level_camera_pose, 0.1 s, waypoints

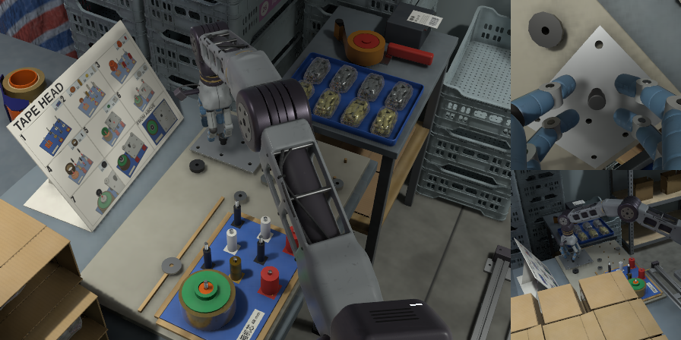R -100 1080 1182, -1 100 1, -30 -1 95, 35, tips 19 -25 147, 18 25 147, -18 25 146, -18 -25 146. Base. Camera 1169, 0 72 69, 100 0 0
R475770546499600501470499595035t500500500i500500500m500500500r500500500 B500500500

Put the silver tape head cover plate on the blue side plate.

R475771546499600501470499595035
